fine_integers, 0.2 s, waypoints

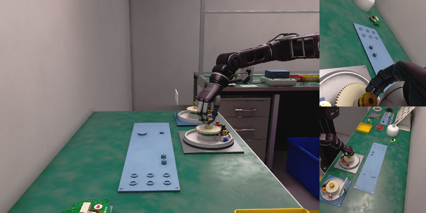R 423 -249 82, 0 -1 -100, 69 72 -1, 23, tips 13 22 104, 20 57 105, 6 57 105, -8 34 51, -18 33 46. Base. Camera 446 591 332, 16 -96 -24, -99 -16 -1
42323,-24860,8169,-11687,-29157,163,2309,1254,2158,10415,1963,5718,10504,556,5734,10496,-829,3366,5138,-1806,3306,4612,0,0,0

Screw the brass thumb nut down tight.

42274,-24767,8114,-17526,-26028,166,754,1426,2870,10269,1964,5427,10404,550,5132,10292,-832,3370,5004,-1701,3402,4488,1,3,-2
